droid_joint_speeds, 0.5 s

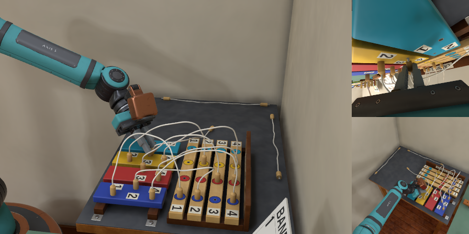R joints 27 -10 127 -63 45 93, 496 -375 64, 14 -78 -61, 98 18 0, 13. Base. Camera 45 -1278 642, 46 78 -43, 86 -51 0

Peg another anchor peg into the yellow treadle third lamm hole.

[-0.02, -0.01, 0.02, -0.01, 0.01, 0.02, 1.00, 0.000, 0.000, 0.000]
